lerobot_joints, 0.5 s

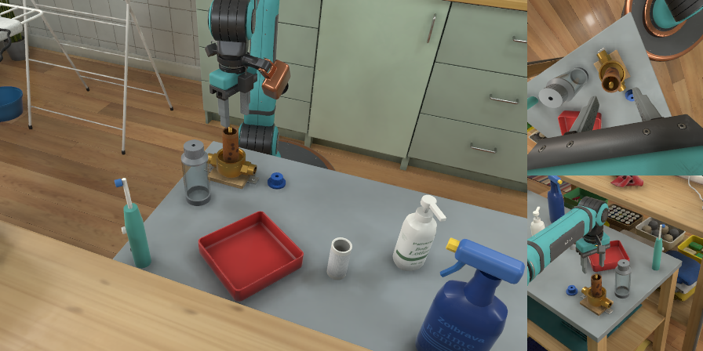R joints -32 -19 114 1 85 -61, 404 214 183, 0 1 -100, -100 -4 0, 60. Camera 1043 818 713, -61 -49 -63, -64 77 2
{"j1.pos": -31.7, "j2.pos": -18.6, "j3.pos": 114.0, "j4.pos": 0.5, "j5.pos": 84.5, "j6.pos": -60.7, "grip.pos": 55}

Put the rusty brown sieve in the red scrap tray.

{"j1.pos": -30.1, "j2.pos": -18.4, "j3.pos": 119.7, "j4.pos": 0.1, "j5.pos": 78.7, "j6.pos": -62.3, "grip.pos": 55}
